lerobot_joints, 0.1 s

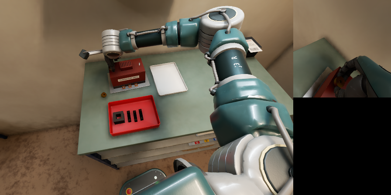R joints 90 35 -104 95 53 -61 74, 630 -76 118, -1 1 -100, 100 -2 -1, 19, tips 17 30 123, 24 65 126, 7 63 124, -10 43 56, -22 42 51. Torso joints 774. Base. Head -24 57. Camera 117 -32 602, 49 -22 -84, -41 -91 0
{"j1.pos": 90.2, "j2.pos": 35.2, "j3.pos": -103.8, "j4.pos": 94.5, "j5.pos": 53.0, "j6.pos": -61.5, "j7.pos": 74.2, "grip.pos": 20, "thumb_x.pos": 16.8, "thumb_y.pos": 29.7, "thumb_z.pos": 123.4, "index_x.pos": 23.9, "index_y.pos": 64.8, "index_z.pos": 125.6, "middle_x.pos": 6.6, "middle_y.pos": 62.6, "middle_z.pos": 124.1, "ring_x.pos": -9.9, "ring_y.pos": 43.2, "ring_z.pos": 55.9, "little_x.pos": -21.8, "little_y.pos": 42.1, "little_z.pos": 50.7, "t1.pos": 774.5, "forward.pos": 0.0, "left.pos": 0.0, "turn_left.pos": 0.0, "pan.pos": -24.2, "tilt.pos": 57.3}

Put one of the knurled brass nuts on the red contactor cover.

{"j1.pos": 90.1, "j2.pos": 27.2, "j3.pos": -103.3, "j4.pos": 89.9, "j5.pos": 53.2, "j6.pos": -81.1, "j7.pos": 100.1, "grip.pos": 5, "thumb_x.pos": 16.8, "thumb_y.pos": 39.0, "thumb_z.pos": 121.4, "index_x.pos": 22.5, "index_y.pos": 57.8, "index_z.pos": 123.4, "middle_x.pos": 6.3, "middle_y.pos": 59.6, "middle_z.pos": 122.7, "ring_x.pos": -10.0, "ring_y.pos": 43.4, "ring_z.pos": 55.8, "little_x.pos": -21.1, "little_y.pos": 41.3, "little_z.pos": 51.3, "t1.pos": 770.7, "forward.pos": -0.1, "left.pos": 0.0, "turn_left.pos": 0.0, "pan.pos": -24.1, "tilt.pos": 57.3}
